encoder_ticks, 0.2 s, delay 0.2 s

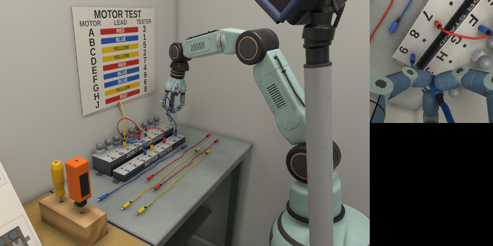R joints 15 20 75 7 65 -24, 558 -130 173, 16 2 -99, 98 12 16, 7, tips 0 -9 143, 12 6 133, -12 6 133. Torso joints 136. Base. Camera -106 853 587, 48 -79 -37, -85 -53 3
2221,2277,2899,2128,2791,1775,7,0,-9,143,12,6,133,-12,6,133,136,0,0,2048

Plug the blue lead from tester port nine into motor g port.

2161,2311,2886,2120,2678,1901,0,0,-4,141,0,1,125,-1,2,125,136,0,0,2048
